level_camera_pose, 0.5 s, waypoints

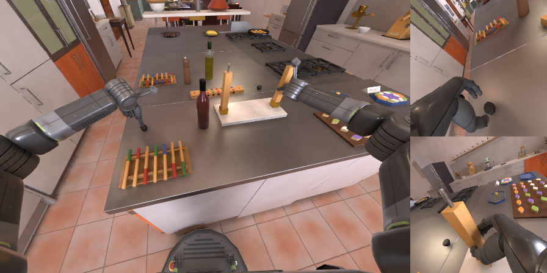R 405 361 665, -19 56 81, 98 1 22, 24, tips 15 28 124, 23 67 125, 6 67 125, -10 43 56, -22 42 51. L -307 425 491, 0 100 0, 53 0 -85, 46, tips 15 -16 124, 24 -77 125, 6 -77 125, -10 -40 66, -22 -39 60. Base. Head -2 45. Camera 494, 0 74 67, 100 0 0
R601590416481556581598501522024t500500500i500500500m500500500r500500500l500500500 L423606373500600500553500415046t500500500i500500500m500500500r500500500l500500500 B500500500 E500500

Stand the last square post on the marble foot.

R601591416481556581598502522009t502524492i499488496m499488495 L423617373500600500553500415046
